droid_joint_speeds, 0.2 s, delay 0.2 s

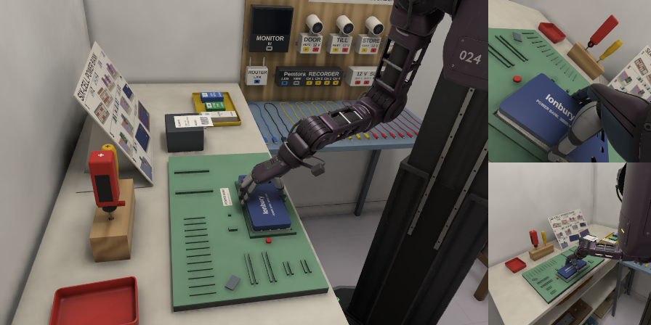R joints -23 8 11 114 -8 -58 33, 327 -295 46, 3 -2 -100, 82 -56 3, 81, tips 12 -13 102, 18 90 104, 3 88 105, -11 88 102, -24 84 88. Torso joints 871. Base. Camera 871 126 603, -62 -56 -55, -70 71 7

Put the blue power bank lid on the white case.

[-0.05, 0.12, -0.05, 0.00, 0.12, -0.03, 0.21, 0.08, 0.000, 0.000, 0.000, 0.000, 0.000, 0.000, 0.000, 0.000, 0.000, 0.000, 0.000, 0.000, 0.000, 0.000, 0.000, -0.003, 0.000, 0.000, 0.00]
